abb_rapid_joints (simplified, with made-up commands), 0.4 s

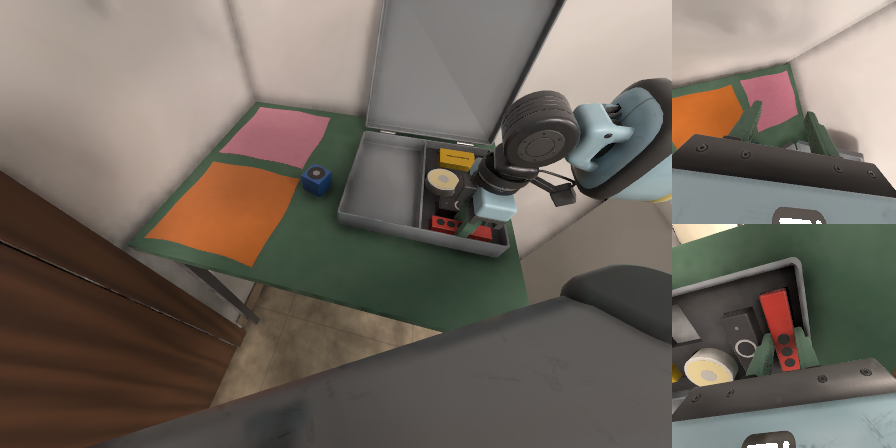R joints 124 74 -93 129 88 -87 -5, 404 -328 39, 0 1 -100, -87 50 0, 29. L joints 149 8 -78 44 79 -85 -109, 728 94 397, 62 -9 -78, 42 -81 42, 59. Torso joints 306. Base. Camera 215 -19 416, 56 -15 -81, -27 -96 0
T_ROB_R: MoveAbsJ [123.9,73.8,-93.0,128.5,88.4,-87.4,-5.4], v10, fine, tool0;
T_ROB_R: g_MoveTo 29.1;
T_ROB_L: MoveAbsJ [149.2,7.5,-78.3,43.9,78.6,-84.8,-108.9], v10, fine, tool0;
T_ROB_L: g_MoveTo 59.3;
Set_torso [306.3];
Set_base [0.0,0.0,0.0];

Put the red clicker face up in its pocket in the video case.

T_ROB_R: MoveAbsJ [123.6,73.7,-93.0,128.5,88.0,-87.2,-5.2], v10, fine, tool0;
T_ROB_R: g_MoveTo 23.0;
T_ROB_L: MoveAbsJ [149.2,7.4,-78.3,43.7,78.6,-84.8,-108.9], v10, fine, tool0;
Set_base [-0.1,0.0,0.0];
